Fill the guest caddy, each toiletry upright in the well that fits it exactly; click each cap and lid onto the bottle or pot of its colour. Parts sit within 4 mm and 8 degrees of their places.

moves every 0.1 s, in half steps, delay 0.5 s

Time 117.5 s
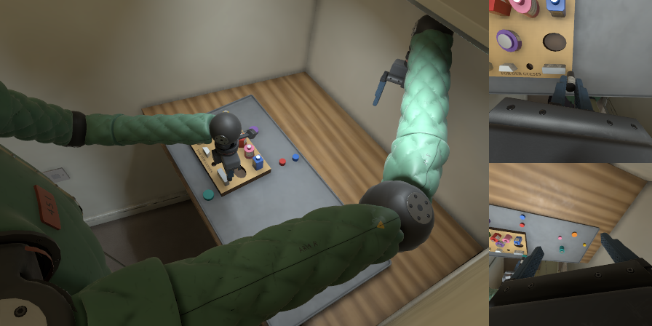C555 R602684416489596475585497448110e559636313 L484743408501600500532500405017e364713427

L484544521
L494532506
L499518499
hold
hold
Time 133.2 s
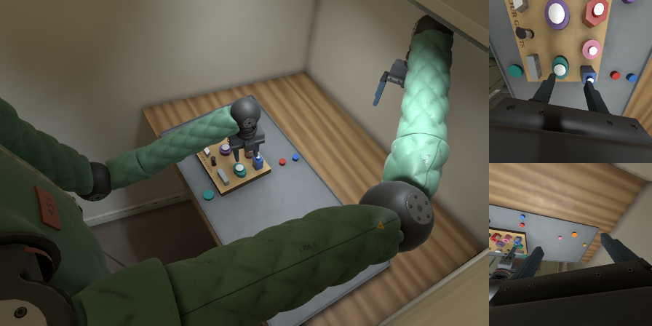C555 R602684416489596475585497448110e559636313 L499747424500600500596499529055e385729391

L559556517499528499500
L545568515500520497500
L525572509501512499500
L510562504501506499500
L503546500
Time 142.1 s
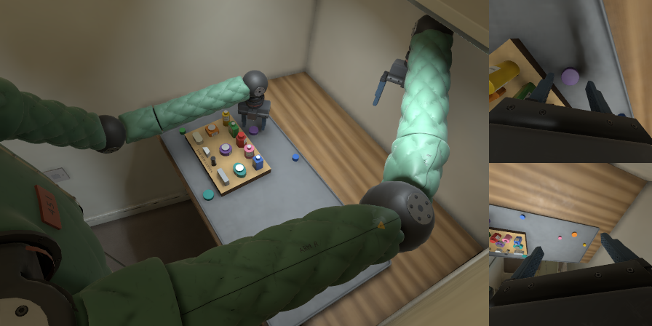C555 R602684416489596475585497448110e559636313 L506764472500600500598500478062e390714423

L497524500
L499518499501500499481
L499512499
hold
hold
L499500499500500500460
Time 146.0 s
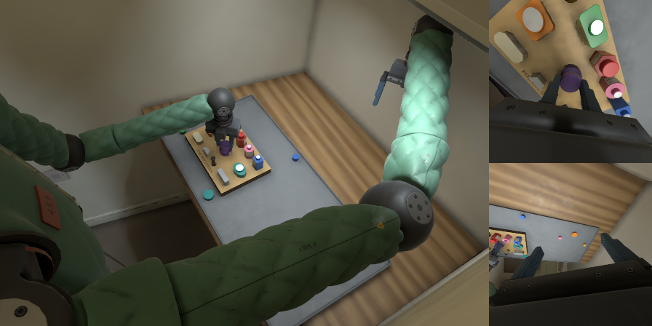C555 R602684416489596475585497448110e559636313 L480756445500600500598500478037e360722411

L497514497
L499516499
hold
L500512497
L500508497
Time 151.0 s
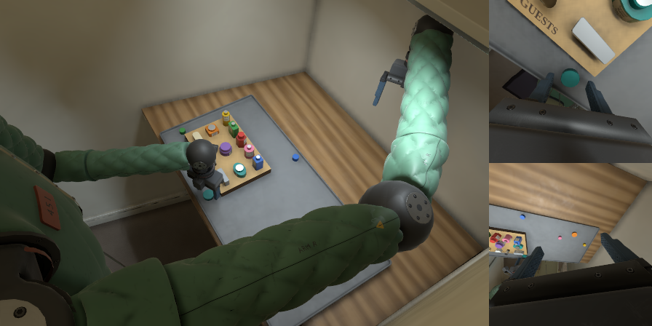C555 R602684416489596475585497448110e559636314 L467765401500600500584500446062e341725399

L499502499500500500460
L499500499500500500460
L499500499500500500490
L499500499500500500490
L500498497500500500490
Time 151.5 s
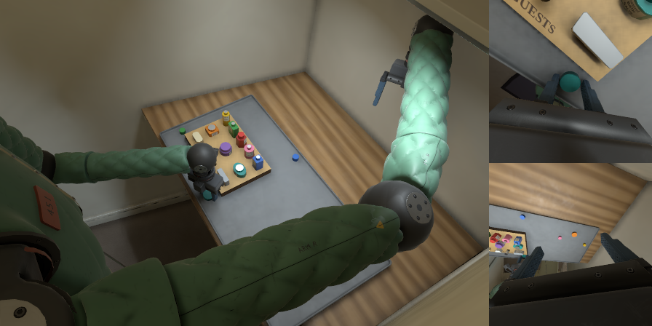C555 R602684416489596475585497448110e559636314 L467770401500600499584499446043e341725398

L500486500
L501468501
L507444504
L515428510e529496524
L528426523
L542438534
L558454544
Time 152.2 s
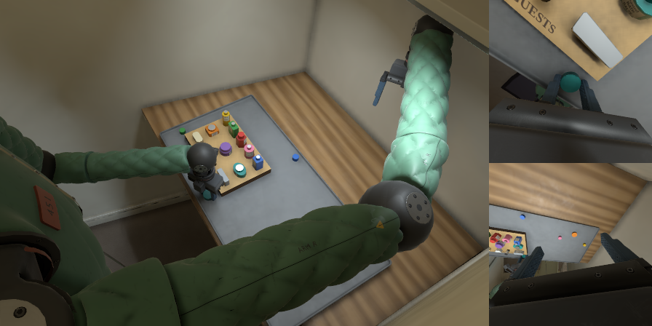C555 R602684416489596475585497448110e559636314 L466769401500600499584499446037e341725399

L572468556
L579484560
L574498556
L560514547501500499500
L539528531
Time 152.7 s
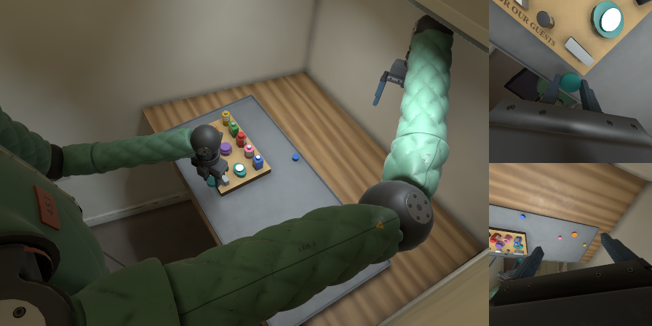C555 R602684416489596475585497448110e559636314 L471754405500600499584499446037e349724404

L520534514
L507528504
L500516500
L499506499
hold
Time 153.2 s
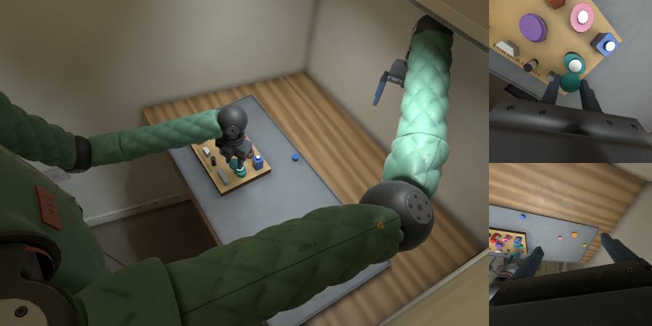C555 R602684416489596475585497448110e559636314 L490750420500600499584500446037e368723410

hold
hold
hold
hold
L497500500
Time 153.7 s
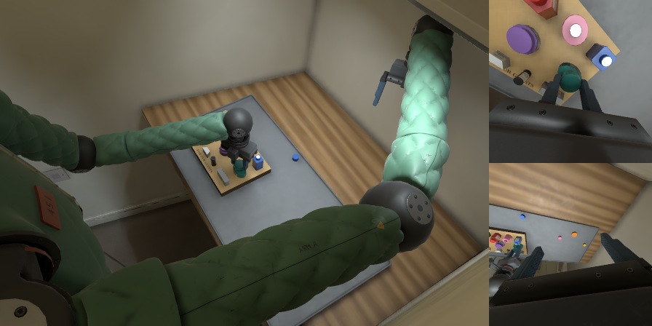C555 R602684416489596475585497448110e559636313 L493755422500600500584499446037e370723410

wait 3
L500502497
L500506497500500497500
L499510496
L497510497
L499510499
L499510499
L499512499
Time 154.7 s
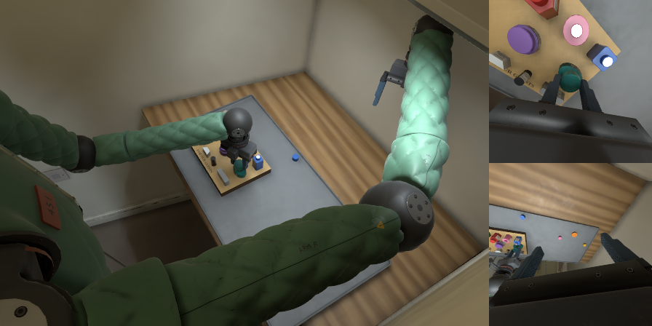C555 R602684416489596475585497448110e559636313 L493755422500600500584499446037e369723410

L499510499
L499510499
L499510499
L499510499
L499514499
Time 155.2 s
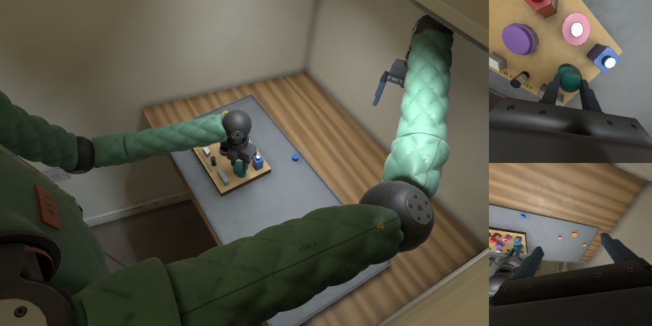C555 R602684416489596475585497448110e559636313 L493757422502600499584498446037e368723410

L499516499
hold
L499512499
L499508499
L497504497
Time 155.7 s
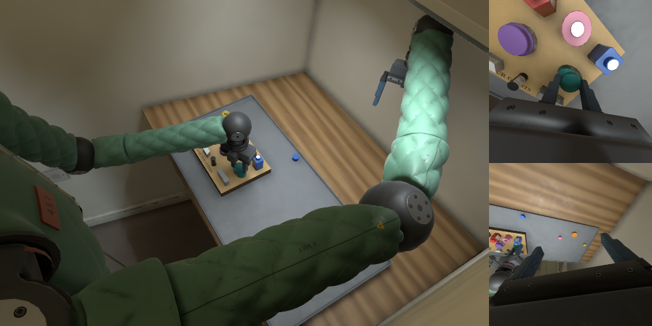C555 R602684416489596476585497448110e559636313 L493759422502600499584498446037e368723409

L497498497
L497494497
L499490499
L499490499
hold
hold
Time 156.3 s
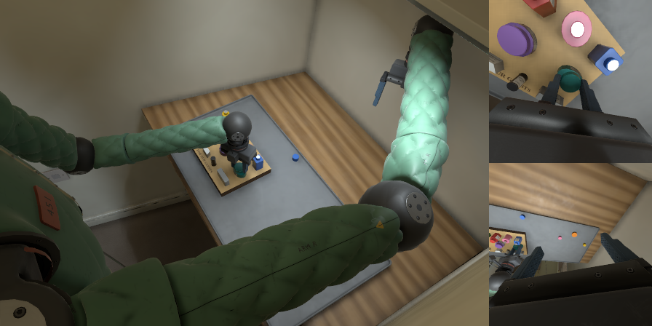C555 R602684416489596475585497448110e559636314 L493760422502600499584498446037e368723409

hold
L499506499
L499510499
L499508499
L499504499500500500515
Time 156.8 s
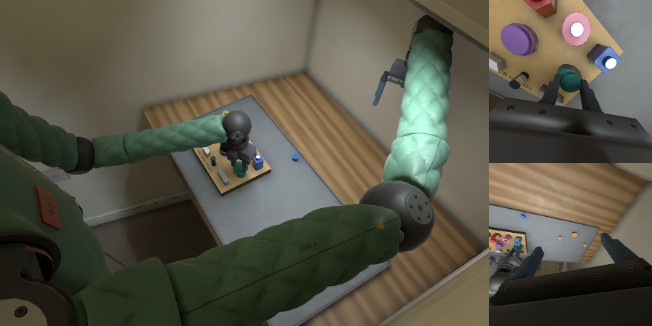C555 R602684416489596475585497448110e559636313 L493758422502600500584498446037e368723409

hold
hold
hold
L500496497
L503480494501500501500
L509462492
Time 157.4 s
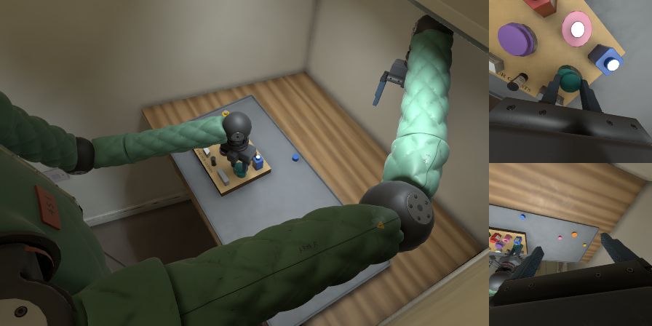C555 R602684416489596475585497448110e559636313 L493760422502600499584498446037e368723409

L526454478501500501500
L544458462500500503496e561498499
L568466444
L584478434
L591490427
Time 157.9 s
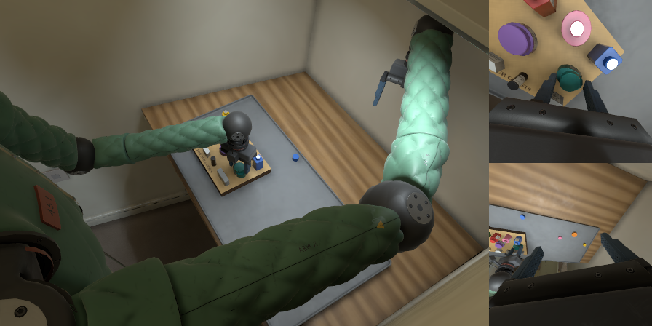C555 R602684416489596475585497448110e559636313 L493758422501600500584499446052e369723409

L591498427
L590506426
L591510427
L591514427
L593518426e589484460
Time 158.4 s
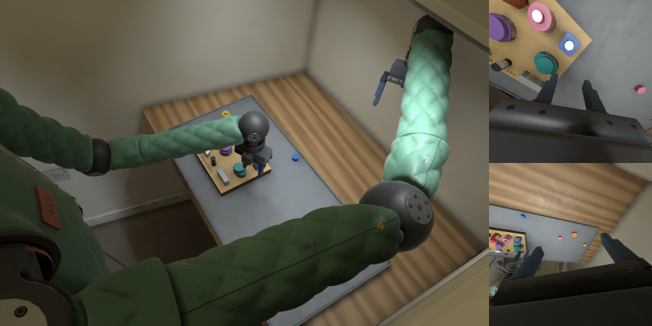C555 R602684416489596475585497448110e559636313 L507749411500600500584500446048e385723407

L584526431
L580534436
L560542450
L541546465
L520544483
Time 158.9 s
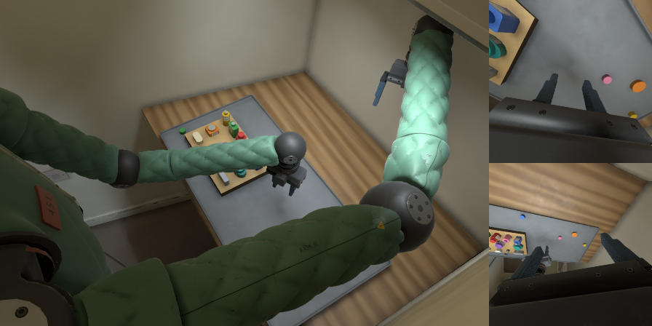C555 R602684416489596475585497448110e559636313 L531750393499600500584500446048e408722395

L504534496
L497518500
L497506500
hold
hold
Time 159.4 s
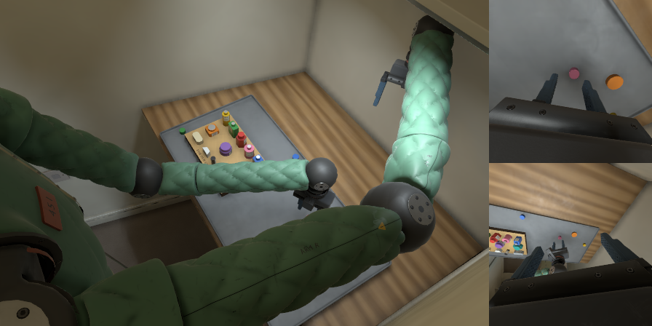C555 R602684416489596476585497448110e559636313 L548758379499600500584501446048e424719385

hold
hold
L496500501
hold
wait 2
L499514501
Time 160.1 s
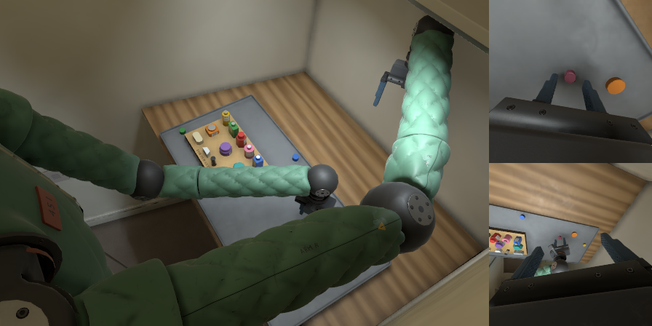C555 R602684416489596476585497448110e559636313 L550764378500600500584500446048e425719384

L500526503501500499500
L499530501
L499522501500500500481
L497514500
hold
hold
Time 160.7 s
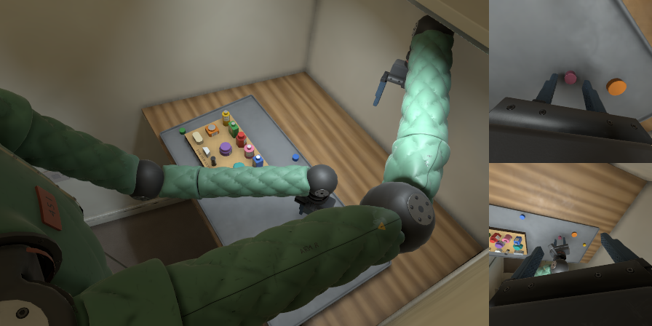C555 R602684416489596476585497448110e559636313 L550766378500600500584500446048e424719384

L497500500500500497471
hold
L497500500500500500500
hold
L499498501
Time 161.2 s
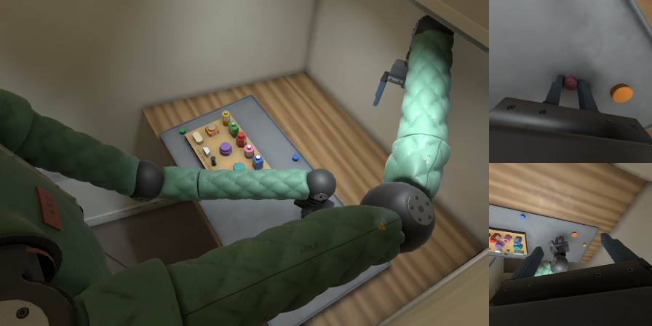C555 R602684416489596476585497448110e559636313 L550770378500600500584500446029e424719384

L497484503
L491468508
L477454525
L463446545e476498541
L449448565
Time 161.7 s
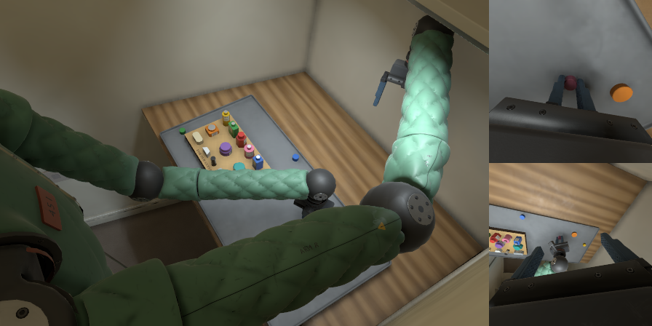C555 R602684416489596476585497448110e559636313 L550770378500600500584500446023e424720384

L440450576
L431456584
L433460583
L430466586
L430468586
